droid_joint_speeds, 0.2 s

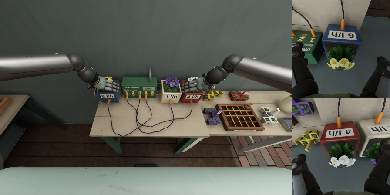R joints 85 56 -101 95 -57 -17 35, 626 -343 1017, 38 0 -92, 1 100 1, 126, tips 0 -98 129, 23 96 133, 0 96 133, -23 97 132. L joints 98 47 -120 97 -50 -14 47, 629 287 1017, 38 0 -93, 1 100 0, 126, tips 0 99 128, 23 -96 134, 0 -97 132, -23 -95 134. Torso joints 892. Base. Head 0 54. Camera 128 0 1608, 58 0 -81, 0 -100 0

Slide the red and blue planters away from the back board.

[0.00, -0.07, -0.13, -0.15, 0.15, 0.03, -0.07, 0.00, 0.000, 0.032, 0.026, 0.000, -0.034, 0.023, 0.000, -0.033, 0.023, 0.000, -0.036, 0.025, -0.08, -0.07, -0.02, -0.16, 0.10, 0.03, -0.07, 0.00, 0.000, -0.016, 0.013, 0.000, 0.026, 0.018, 0.000, 0.018, 0.012, 0.000, 0.026, 0.018, -0.011, 0.000, 0.000, 0.00, 0.00, 0.00]
